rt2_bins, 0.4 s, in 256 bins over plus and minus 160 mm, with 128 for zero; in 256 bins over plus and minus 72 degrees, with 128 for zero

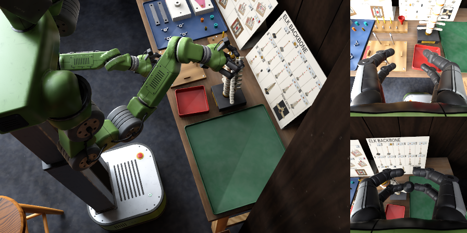R 619 -46 1214, 80 0 -60, 0 -100 0, 15, tips 19 -16 131, 18 16 131, -18 17 131, -18 -17 131. L 391 164 1000, 80 0 -60, 0 -100 0, 60, tips 18 38 147, 18 -38 147, -18 -38 146, -18 37 146. Base. Camera 270 -706 2196, 7 47 -88, 96 -28 -7

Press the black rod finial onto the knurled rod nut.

0 133 187 127 128 128 128 224 128 128 128 128 128 128 128 127 128 128 129 127 128 129 128 128 128 128 133 128 128 128 128 128 128 128 128 128 128 128 128 128 128 128
